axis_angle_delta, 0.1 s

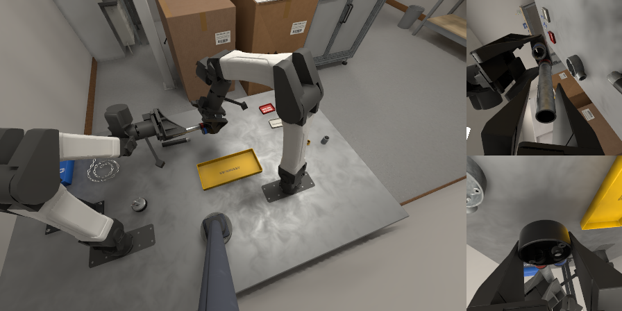R 363 -99 96, -11 50 -86, -98 -19 1, 64. L 352 19 116, 18 -97 -18, 49 25 -84, 35. Camera -96 -22 630, 48 -17 -86, -33 -94 0

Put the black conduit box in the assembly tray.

right position: 0.0 0.0 0.0; rotation: 0.76 0.24 0.61 0.1; gripper: 5.4
left position: 0.1 -0.1 0.1; rotation: -0.18 0.97 0.18 25.0
